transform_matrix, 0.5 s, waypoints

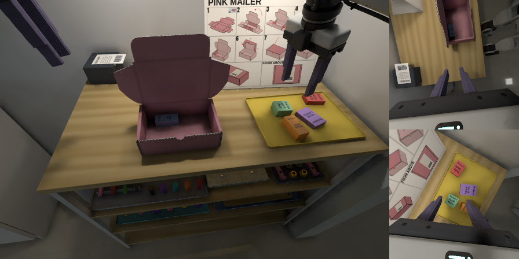R 556 -367 117, 5 -19 -98, -95 -31 1, 76. L 573 228 234, -1 -18 -98, -100 2 0, 34. Head -8 48. Camera 148 -11 423, 66 -9 -74, -14 -99 0
right matrix: 0.305 -0.951 0.055 0.556 -0.932 -0.309 -0.191 -0.367 0.198 0.007 -0.980 0.117; gripper: 0.076
left matrix: -0.015 -1.000 -0.006 0.573 -0.984 0.016 -0.177 0.228 0.177 0.003 -0.984 0.234; gripper: 0.034
head: -0.139 0.840

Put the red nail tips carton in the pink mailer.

right matrix: -0.151 -0.988 -0.040 0.580 -0.968 0.156 -0.199 -0.470 0.203 0.009 -0.979 0.125
left matrix: -0.015 -1.000 -0.006 0.573 -0.984 0.016 -0.177 0.228 0.177 0.004 -0.984 0.234
head: -0.139 0.839
